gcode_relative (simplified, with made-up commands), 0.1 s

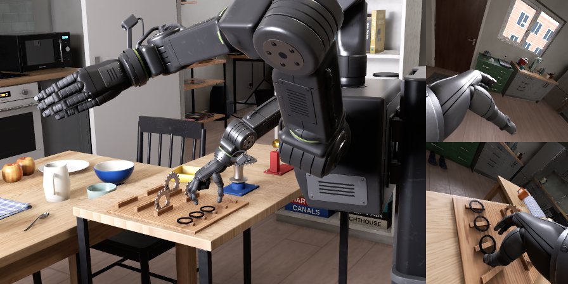R 478 -211 37, 0 0 -100, 87 50 0, 52, tips 12 7 104, 20 72 105, 5 71 105, -8 34 55, -18 33 50. L 450 406 424, 89 4 -45, 4 -100 0, 81, tips 13 10 103, 18 -89 104, 3 -89 105, -11 -90 102, -24 -88 86. Base. Camera -186 1182 567, 41 -88 -23, -91 -41 -3

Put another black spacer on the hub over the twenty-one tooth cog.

T1 G91 G1 X0.1 Y0.0 Z-4.7 A0.0 B0.0 C0.0 S52.0
